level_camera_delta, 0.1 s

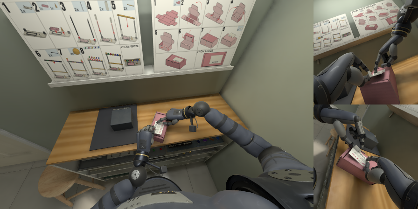R 74 553 326, -14 99 3, -94 -14 32, 0, tips 33 78 94, 31 117 118, 5 40 64, -9 38 59, -22 38 55. L -21 517 277, 26 53 81, 9 82 -57, 2, tips 15 -32 124, 16 -55 125, 7 -43 68, -10 -41 61, -21 -40 55. Base. Head -9 49. Camera 1422, 0 75 66, 100 0 0

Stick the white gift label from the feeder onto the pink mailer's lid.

R501514500498501492500t500499501i495488505m500500500r500500500l500500500 L499500501500500500501t500500500i500500500m500500501r500500500l500500500 B500500500 E501500
